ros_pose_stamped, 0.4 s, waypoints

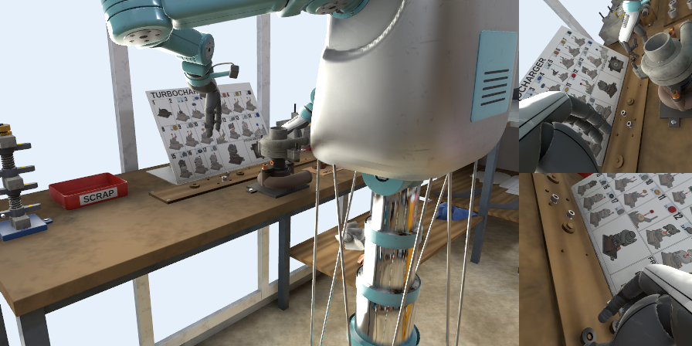R 505 -187 40, 0 0 -100, 77 64 0, 16, tips 15 25 125, 15 68 125, 6 43 74. L 398 207 202, 0 1 -100, -70 72 0, 67, tips 15 -6 125, 24 -88 126, 6 -87 126. Base. Camera -438 827 406, 70 -65 -30, -68 -73 0
right_pose: {position: {x: 0.5049, y: -0.1868, z: 0.0401}, orientation: {x: 0.422, y: 0.907, z: 0.001, w: 0.001}}
right_gripper: {position: 0.0159}
right_thumb: {thumb_x: 0.0151, thumb_y: 0.0248, thumb_z: 0.1246}
right_index: {index_x: 0.0155, index_y: 0.0683, index_z: 0.1252}
right_middle: {middle_x: 0.0062, middle_y: 0.0431, middle_z: 0.0737}
left_pose: {position: {x: 0.3984, y: 0.2069, z: 0.2016}, orientation: {x: -0.376, y: 0.927, z: 0.002, w: 0.002}}
left_gripper: {position: 0.0665}
left_thumb: {thumb_x: 0.0154, thumb_y: -0.0059, thumb_z: 0.1246}
left_index: {index_x: 0.0236, index_y: -0.0876, index_z: 0.1259}
left_middle: {middle_x: 0.0060, middle_y: -0.0872, middle_z: 0.1257}
base: {forward: 0.0000, left: 0.0000, turn_left: 0.000}

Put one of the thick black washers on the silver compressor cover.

right_pose: {position: {x: 0.5043, y: -0.1875, z: 0.0231}, orientation: {x: 0.422, y: 0.907, z: 0.003, w: 0.001}}
right_gripper: {position: 0.0086}
right_thumb: {thumb_x: 0.0151, thumb_y: 0.0318, thumb_z: 0.1246}
right_index: {index_x: 0.0155, index_y: 0.0643, index_z: 0.1252}
right_middle: {middle_x: 0.0061, middle_y: 0.0432, middle_z: 0.0735}
left_pose: {position: {x: 0.3984, y: 0.2068, z: 0.2017}, orientation: {x: -0.376, y: 0.927, z: 0.002, w: 0.002}}
left_gripper: {position: 0.0663}
left_thumb: {thumb_x: 0.0155, thumb_y: -0.0060, thumb_z: 0.1246}
left_index: {index_x: 0.0236, index_y: -0.0882, index_z: 0.1259}
left_middle: {middle_x: 0.0060, middle_y: -0.0870, middle_z: 0.1257}
